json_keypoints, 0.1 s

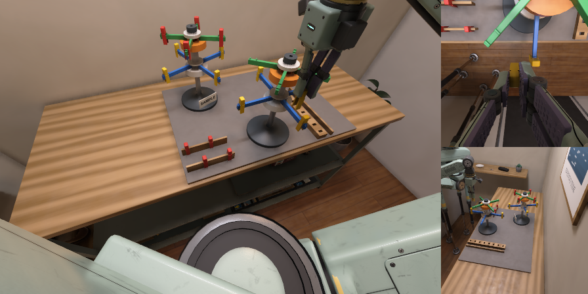R 601 -39 300, -1 1 -100, 63 -78 -1, 12. Base. Camera 225 24 538, 56 19 -81, 33 -95 0
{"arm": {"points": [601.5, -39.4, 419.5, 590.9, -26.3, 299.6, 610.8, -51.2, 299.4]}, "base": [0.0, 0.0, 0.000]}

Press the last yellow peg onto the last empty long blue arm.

{"arm": {"points": [637.6, -79.7, 429.5, 630.6, -71.4, 309.6, 643.3, -87.0, 309.4]}}
